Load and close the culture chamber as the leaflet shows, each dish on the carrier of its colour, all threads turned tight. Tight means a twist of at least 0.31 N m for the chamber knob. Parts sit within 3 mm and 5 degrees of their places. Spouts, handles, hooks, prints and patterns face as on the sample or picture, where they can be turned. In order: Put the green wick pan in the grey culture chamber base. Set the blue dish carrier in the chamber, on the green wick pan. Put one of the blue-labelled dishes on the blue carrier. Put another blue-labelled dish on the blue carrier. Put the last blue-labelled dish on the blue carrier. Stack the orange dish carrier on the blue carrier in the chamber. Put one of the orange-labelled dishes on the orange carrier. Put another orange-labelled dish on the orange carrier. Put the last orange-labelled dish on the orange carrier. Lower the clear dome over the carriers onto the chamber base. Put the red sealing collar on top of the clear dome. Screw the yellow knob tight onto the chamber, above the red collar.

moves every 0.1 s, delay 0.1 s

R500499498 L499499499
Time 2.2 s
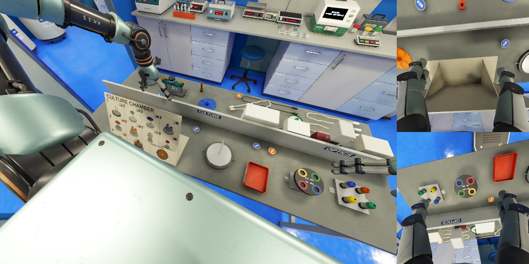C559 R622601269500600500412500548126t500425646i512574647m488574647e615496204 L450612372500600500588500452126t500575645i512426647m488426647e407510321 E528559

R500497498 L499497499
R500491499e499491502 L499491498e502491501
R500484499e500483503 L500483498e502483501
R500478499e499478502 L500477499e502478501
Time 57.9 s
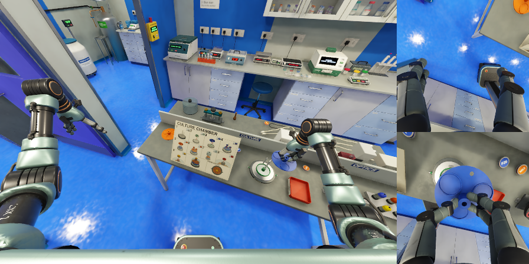C548 R614653341500600500600500500012t500485645i512515646m488514646e609611262 L368618359497600509600503500126t500575645i512426647m488426647e390592283 E500548

R476501506500499500500
R480504504500499500500
R488507502
R496508501
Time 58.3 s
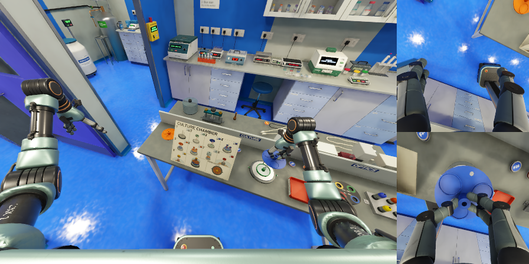C548 R604654344500600500600500501012t500485645i512515646m488514646e599615266 L368618359497600509600503500126t500575645i512426647m488426647e390592283 E500548

R499506499
hold
hold
R501498499
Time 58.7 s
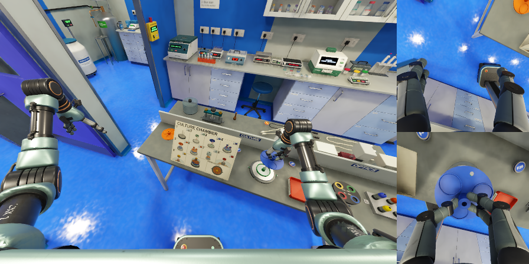C548 R603657344500600500600500501012t500485645i512515646m488514646e597616266 L368618359497600509600503500126t500575645i512426647m488426647e390592283 E500548

hold
R501501499
R501503499
R500504499
R500503499
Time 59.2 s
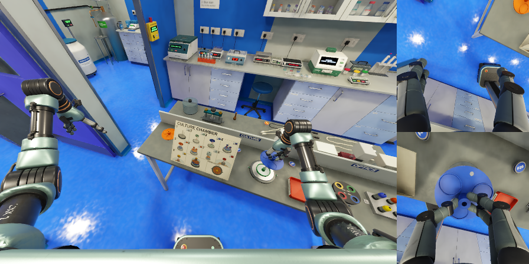C548 R603658344500600500600500501012t500485645i512515646m488514646e597616266 L368618359497600509600503500126t500575645i512426647m488426647e390592283 E500548

R500504499
R500504499
hold
R501500499
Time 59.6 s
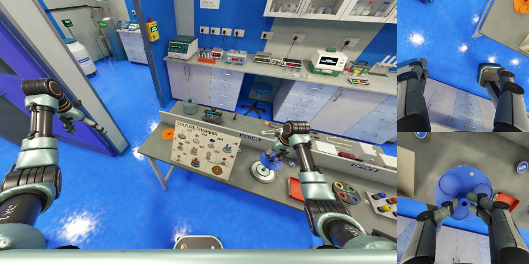C548 R603660344500600500600500501012t500485645i512515646m488514646e597617266 L368618359497600509600503500126t500575645i512426647m488426647e390592283 E500548

hold
hold
hold
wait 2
R502499500
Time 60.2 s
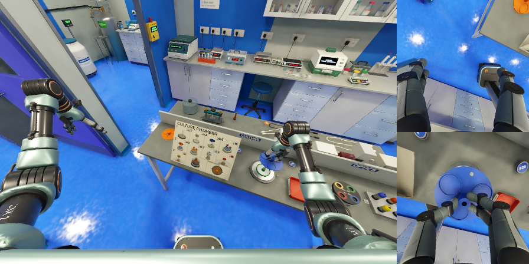C548 R603660344500600500600500501012t500485645i512515646m488514646e597617266 L368618359497600509600503500126t500575645i512426647m488426647e390592283 E500548

hold
hold
R501507499
R500516499
